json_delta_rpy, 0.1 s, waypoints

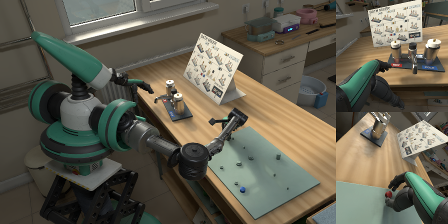R 454 -472 30, 3 2 -100, 83 56 4, 26, tips 15 26 124, 24 68 125, 7 67 125, -10 40 66, -21 39 59. L 529 54 73, -6 -46 -89, -97 23 -5, 96, tips 15 12 123, 21 -106 124, 4 -106 125, -13 -107 122, -28 -104 102. Base. Camera -527 -834 927, 67 47 -58, 51 -85 -10

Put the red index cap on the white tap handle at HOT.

{"right": {"position": {"x": 0.3, "y": -0.4, "z": -5.6}, "rotation": {"roll": -0.1, "pitch": -0.2, "yaw": 0.0}, "grip": 0.17, "thumb": {"thumb_x": 0.0, "thumb_y": 5.0, "thumb_z": 0.0}, "index": {"index_x": 0.0, "index_y": -5.6, "index_z": 0.0}, "middle": {"middle_x": 0.0, "middle_y": -6.2, "middle_z": -0.2}, "ring": {"ring_x": -0.1, "ring_y": 0.0, "ring_z": 0.2}, "little": {"little_x": 0.3, "little_y": 0.0, "little_z": 0.0}}, "left": {"position": {"x": -0.3, "y": 1.1, "z": 0.3}}, "base": {"forward": 0.3, "left": -1.2, "turn_left": 0.0}}
